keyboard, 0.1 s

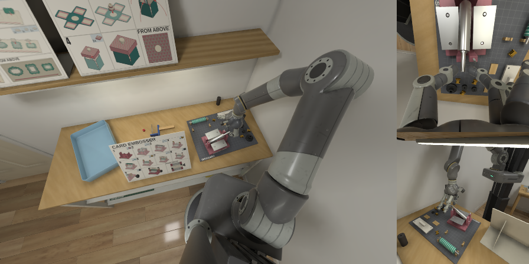R 211 831 477, -5 100 -2, -33 0 94, 20, tips 0 -23 176, 30 125 157, 0 21 178, -30 119 162. Base. Head 20 61. Camera 977, 0 87 49, 100 0 0

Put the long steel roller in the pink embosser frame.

> f3 x9
